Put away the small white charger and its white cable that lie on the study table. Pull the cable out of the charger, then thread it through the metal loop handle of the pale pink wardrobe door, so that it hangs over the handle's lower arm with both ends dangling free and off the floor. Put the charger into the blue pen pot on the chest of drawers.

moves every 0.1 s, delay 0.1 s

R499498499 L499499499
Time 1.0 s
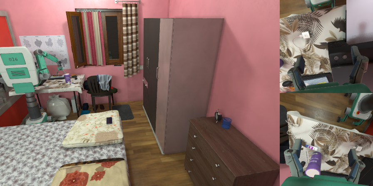C524 R161725945500600500402500478116e116622891 L051733956500600500403500478116e000667910

B500496497
B502487490
B503475482
B504462473
B505452465
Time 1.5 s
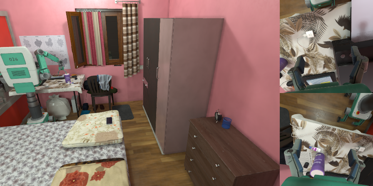C524 R169724944501600500402501482116e122622892 L060733959501600500402501482116e000667914

B506444459
B506440455
B506438453
B505438453
B505441455
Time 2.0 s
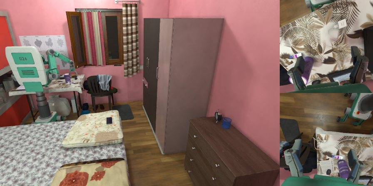C524 R219725936500600500400500498116e161622893 L114733969499600500400499498116e032667935

B505447459
B505455465
R495497499 L495498499 B504464472
B503474480
B501487490
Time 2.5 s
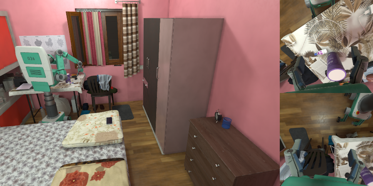C524 R256726922499600500401499512116e192622886 L156733969499600500401499511116e071667948

hold
hold
hold
hold
hold
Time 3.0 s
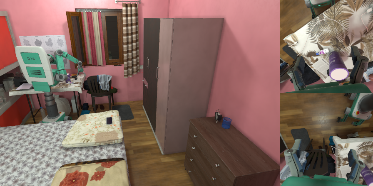C524 R255724921501600500401501513116e194622885 L156732969500600500401500512116e074667949

hold
hold
hold
hold
R497498500500500500460 L497499499500501500460 B500500500
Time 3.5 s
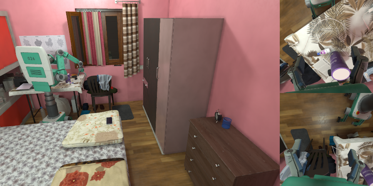C524 R258725921500600500401500513116e197622886 L159733969500600500401500512116e077667949

R494498502500501503460 L493500498499504501460
R491498506499502507460 L486503496497508502460
R483498513499503513500 L476506493495514504500
R475498519498504518500 L466509491494520506500
R471497522498505522500 L461510490493523508460
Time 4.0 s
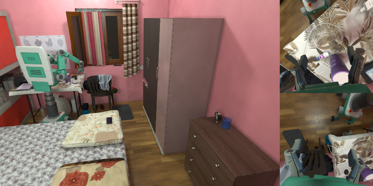C524 R252725926485599499402486517116e200622887 L151735967495600495404496529092e073668950

R468497525498505524500e532506515 L459511490492524508460
R467497526498506525500e533508516 L459511490491525508460
R467497526498506526460e535510516 L459512490491525508500
R467496526498506526474e536512516 L460517490492525508500
R467496526498506526500e534515517 L462523490492525509500
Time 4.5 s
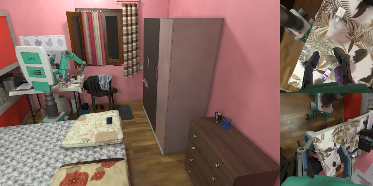C524 R233724941439579498424442529066e220627895 L127744961474596487433492574036e059674952

R467496526498506526500e532517518 L464530491492525509500
R468497526498507526500e532519518 L465537492492525508500
R468496526498507525500e530522518 L468539493492524507500
R468496526498506525500e528524519 L471536493493522507500
R468496526498506526500e526527521 L477527494495516505500
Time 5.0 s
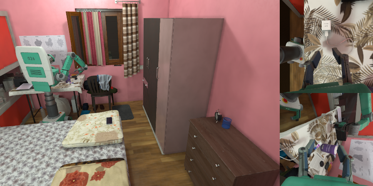C524 R218723955412547502457418538066e233634902 L110761958456589489470497595036e055682954

R469496526498507526500e523529521 L485517496497510503500
R471496524498506523500 L493507497499505502500
R474496521499506520500 L498501499500502501500
R481497515499505515500
R488498509499503510500 L499498499
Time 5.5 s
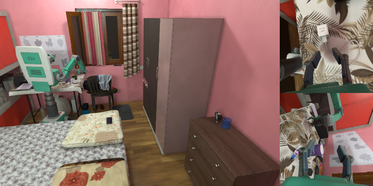C524 R203722968401507511499410544066e244648912 L105768957451587492484500599036e054687955

R493498504
R497498500
hold
hold
hold
hold
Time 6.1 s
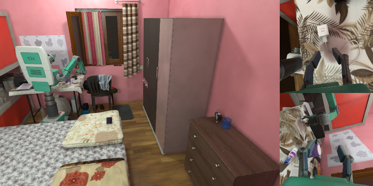C524 R201722970401501513505411544066e246651914 L105768957451587492483500599036e054687955

R498498498
R497497498 L498498499
hold
hold
hold
L495504498
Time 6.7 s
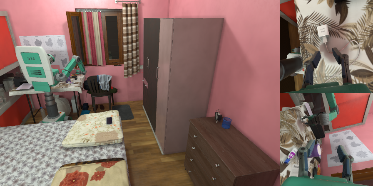C524 R200721970401501513505411544066e245651914 L105768956451587492483500599036e054687954

L488510496
L481517495500499500500
L478521494
L480520495
L486516496500500499500
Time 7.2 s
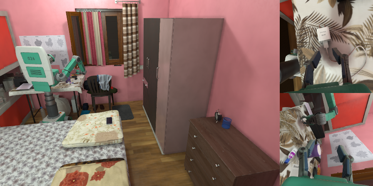C524 R200721970401501513505411544066e245651914 L098775955451587491482500598036e049690954

L492511498
L495506498
L498502499500500500500
hold
hold
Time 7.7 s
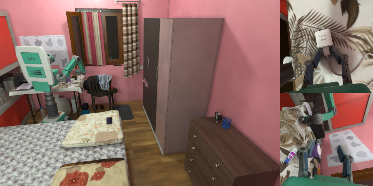C524 R200721970401501513505411544066e245651914 L094781954451587491482500598036e046693954

hold
L499498499500500500464
hold
hold
hold
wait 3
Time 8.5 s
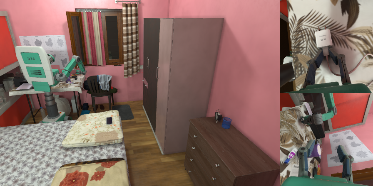C524 R200721970401501513505411544066e245651914 L094781954451587491482500598016e046693954

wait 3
L500494499
L500488500
L501478501502498500500
L502471503505496499500
L504467508511492498500
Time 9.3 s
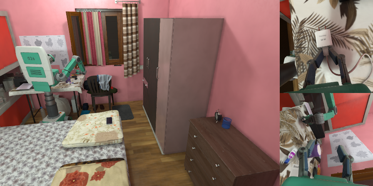C524 R200721970401501513505411544066e245651914 L094775954452587492480498598016e044687952

L506467512516488497500
L509468516520484495500
L511471518522482494500
L512474518522482493500e501487496
L512478518522482492500
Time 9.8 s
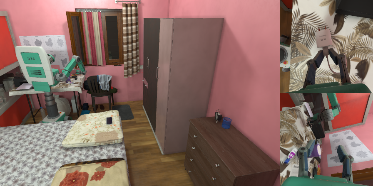C524 R200721970401501513505411544066e245651914 L098760962458591508457473586016e043677949

L513481518522482490500
L514483517521483488500
L515484517520483487500
L515484517519483485500
L516483516519483484500
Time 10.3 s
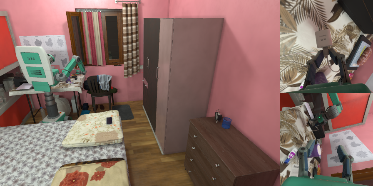C524 R200721970401501513505411544066e245651914 L106750972470590532426456551016e043672948

L517483514518483483500e499500500
L518483513517484481500e499503501
L518483513516484480500e498503501
L518482512514485478500
L519482510513486477500
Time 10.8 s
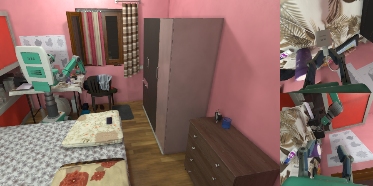C524 R200721970401501513505411544066e245651914 L117740981487582556402479507016e042671947

L520482509512487476500
L521483507511487475500
L522483505509488474500e498512504
L522484504508490474500e498516505
L522485503507491473500
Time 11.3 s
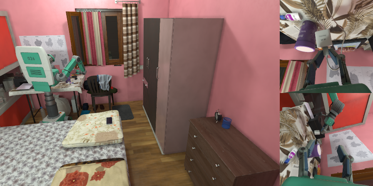C524 R200721970401501513505411544066e245651914 L129731986508570571405527483016e042676949

L522486500505491471500
R498499499 L523486497502492471500
R495499500 L523487496501494471500
R492499502500500501500 L524489494499495470500e498526506
R489500503 L523491491497496470500e499530506
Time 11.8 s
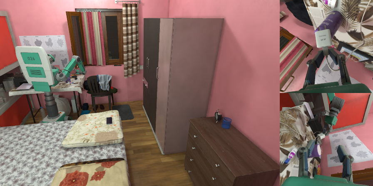C524 R199721970401500513505411544066e245651914 L142725986531556577436572473016e042685951

R488500503 L522493489495497471500e499530505
R487500503 L522495487493498471500
R487500503e491504508 L521496486492499473500
R486500504e490504508 L518498486492500477500
R482500504e491504507 L512499489494501483500
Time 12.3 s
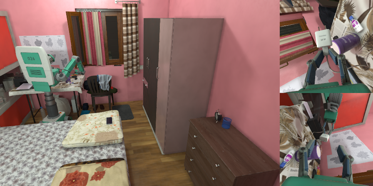C524 R193722972401500513506411545066e241652917 L154722980553543573482590461016e042701953

R478500504e489504507 L507499492496501489500
R471499503e485503507 L503498496498500495500
R467498503e483502507
R467498503e484502507 L499498499
R472498503e486503507
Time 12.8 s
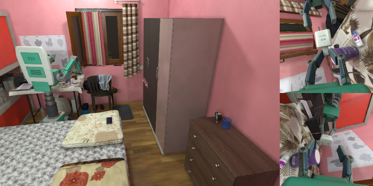C524 R178723975401500513506411544066e233652920 L157722977559539571494589456016e042704953

R481498501e490503505
R489498500e494503504
Re498503503
hold
hold
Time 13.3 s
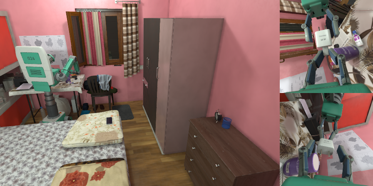C524 R171722976401500513506411545066e230652921 L157722977559539571494589456016e042704953

hold
hold
R501498499 L501498498
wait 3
R500499498501500500460
R500499498501500500460
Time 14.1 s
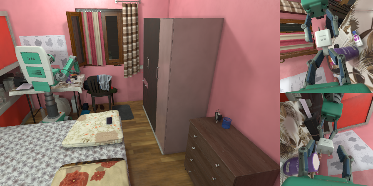C524 R171722976401500513506410544066e230652921 L157722977559539571494589456016e043704954

R500498499500500501460
hold
R499499499500500500460
R499498499500500500460
R499498499500500500490
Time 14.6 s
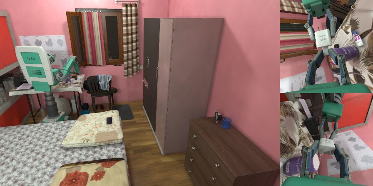C524 R171723976401499513506411544041e231653921 L157722977559539571494590456016e043704954

R499497499500500500490
R499498499500500500490
hold
R499498499
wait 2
R501498499 L499499499
R502498499 L498499499
R506498498 L495499500
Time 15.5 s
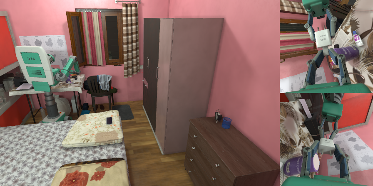C524 R171723976401500513506411545041e231652921 L157722977559539571494590456016e042704953

R511498498 L492499500500500500500
R520498497 L488499501
R528499495e512501497 L488498501
R534501490499501497500e512498494 L493494500502499500500
R541504485498501494500e515494490 L497489500504497500500
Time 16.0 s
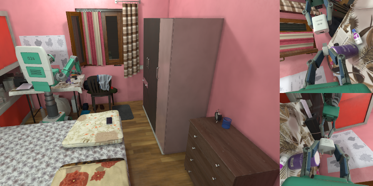C524 R183723974401501514505411545041e236651918 L153722977559538571494590457016e038704952

R549506479497502491500e516490486 L501483499506495500500
R554508474495503489500e514488484 L505477498507494501500
R556510472495503488500e512488484 L507474498508494501500
R557510471495503487500e510489485 L508473499510493500500
R558510471494504486500e510491486 L508473499510493500500
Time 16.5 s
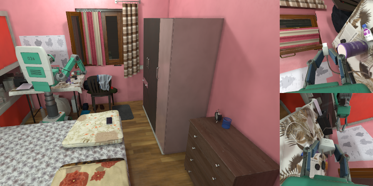C524 R209728962404520518492414551041e243646911 L155712977552529580497594467016e044700954

R557511471494504486500e509493488 L508472498510493500500
R556511471494503486500e508496491 L507472498510493500500
R556510471494503486500e508498492 L507473498510492500500
R557510471494503486500e508500494 L507472498510492500500
R557510471495503486500e509502496 L507472498509493501500
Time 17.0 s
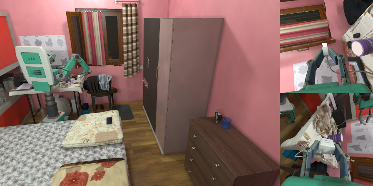C524 R244735945414547521474426562041e249641902 L161696977539512591500599487016e060690956

R556511470495504486500e510504498 L506474498509494501500
R554513469494504486500e510505499 L505477498508495500500
R550517465493504485500e510507500 L503483499506496500500
R546521462494504485500e510508501 L501489499504497500500
R542525459494504484500 L499494499
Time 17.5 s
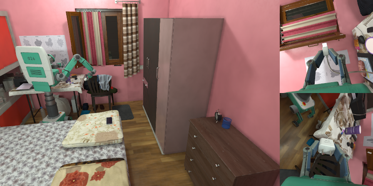C524 R273744927431569521463441572041e255643900 L164686977530500595500600500016e068683955

R539527456493504484500
R538527455493504484500
R539528455493504484500e514514503
R540528456493504483500e515516504
R540528456493504483500e517517501 L499499499
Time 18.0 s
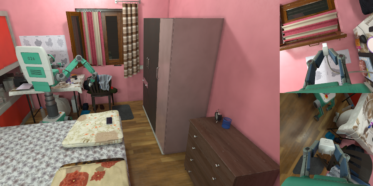C524 R295760904455588516455462581041e262648899 L164685977530500595500600500016e068683955

R539528455493504484500e519518499
R539528455493504484500e521519497
R540527455493504483500e522520494
R540527455493504483500e523520491
R538525457494504484500e523521489
